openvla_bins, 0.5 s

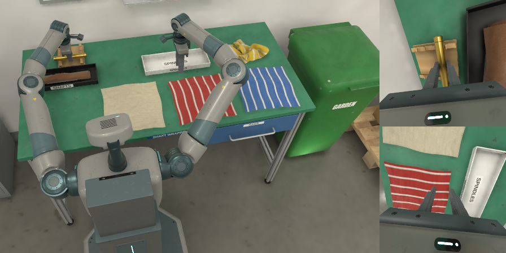R -50 -294 1733, -5 60 80, -24 -78 58, 43. L -638 -373 1878, -13 31 94, 21 94 -28, 23. Base. Camera 2195, 5 -60 -80

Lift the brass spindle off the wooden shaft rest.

128 128 128 128 128 128 85 145 124 92 122 129 127 26 128 128 128
